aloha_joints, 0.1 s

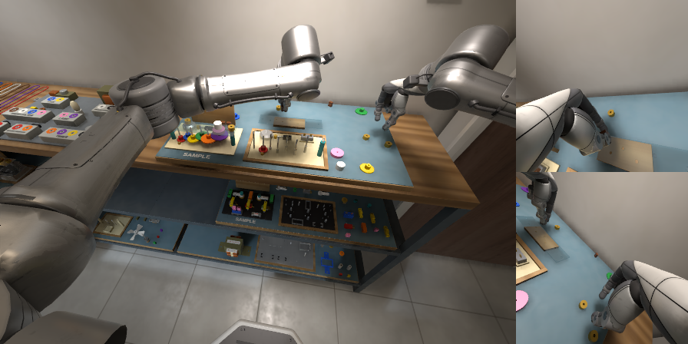R joints 69 68 -59 112 66 -67 48, 697 -253 954, 0 0 -100, 97 26 0, 15, tips 15 29 135, 16 73 135, 7 47 80, -11 44 71. L joints 81 29 -66 87 47 -99 108, 762 31 938, 9 -11 -99, -80 -60 -1, 0, tips 17 -39 134, 18 -58 135, 7 -49 68, -11 -46 61. Torso joints 599. Base. Camera 135 12 1297, 67 11 -74, 16 -99 0
[1.420, 0.497, -1.159, 1.523, 0.814, -1.736, 1.883, 0.00, 0.017, -0.039, 0.134, 0.018, -0.058, 0.135, 0.007, -0.049, 0.068, -0.011, -0.046, 0.061, 1.206, 1.189, -1.025, 1.951, 1.150, -1.172, 0.832, 0.14, 0.015, 0.029, 0.135, 0.016, 0.073, 0.135, 0.007, 0.047, 0.080, -0.011, 0.044, 0.071, 0.599, 0.000, 0.000, 0.000]

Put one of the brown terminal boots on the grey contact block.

[1.408, 0.519, -1.151, 1.638, 0.825, -1.702, 1.814, 0.00, 0.017, -0.051, 0.130, 0.020, -0.047, 0.131, 0.007, -0.048, 0.068, -0.011, -0.045, 0.061, 1.207, 1.188, -1.026, 1.951, 1.149, -1.173, 0.834, 0.14, 0.015, 0.028, 0.135, 0.016, 0.073, 0.135, 0.007, 0.047, 0.080, -0.011, 0.043, 0.071, 0.599, 0.000, 0.000, 0.000]
